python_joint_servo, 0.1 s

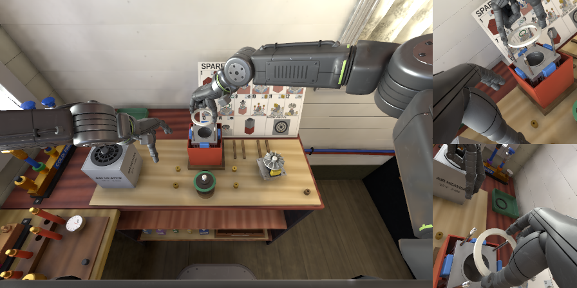R joints 101 22 -110 88 107 -37 -3, 543 41 1031, -4 5 -100, 44 90 2, 45, tips 13 1 105, 12 79 106, 5 38 53, -8 36 47, -18 35 43. L joints 106 63 -117 135 52 -52 80, 442 151 1017, -4 -20 -98, -98 18 0, 81, tips 13 10 103, 19 -89 104, 5 -90 106, -9 -34 55, -18 -33 50. Torso joints 769. Base. Head 0 53. Camera 129 1 1431, 60 0 -80, 0 -100 0
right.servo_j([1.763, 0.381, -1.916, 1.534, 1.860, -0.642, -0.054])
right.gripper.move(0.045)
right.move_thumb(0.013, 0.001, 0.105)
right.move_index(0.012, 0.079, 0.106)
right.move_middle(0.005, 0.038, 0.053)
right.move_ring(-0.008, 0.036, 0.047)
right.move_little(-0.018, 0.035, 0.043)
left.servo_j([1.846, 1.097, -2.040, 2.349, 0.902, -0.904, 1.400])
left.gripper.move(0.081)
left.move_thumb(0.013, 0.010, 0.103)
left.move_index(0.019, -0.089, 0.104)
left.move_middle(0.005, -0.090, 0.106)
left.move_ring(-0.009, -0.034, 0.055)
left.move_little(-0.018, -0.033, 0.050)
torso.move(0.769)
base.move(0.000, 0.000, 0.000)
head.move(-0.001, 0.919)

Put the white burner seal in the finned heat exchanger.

right.servo_j([1.745, 0.399, -1.981, 1.584, 1.768, -0.505, -0.017])
right.gripper.move(0.030)
right.move_thumb(0.014, 0.012, 0.106)
right.move_index(0.013, 0.070, 0.108)
right.move_ring(-0.008, 0.035, 0.047)
left.servo_j([1.844, 1.097, -2.041, 2.348, 0.898, -0.903, 1.402])
left.move_thumb(0.013, 0.011, 0.104)
left.move_index(0.020, -0.090, 0.104)
left.move_middle(0.006, -0.090, 0.106)
left.move_little(-0.017, -0.033, 0.050)
torso.move(0.770)
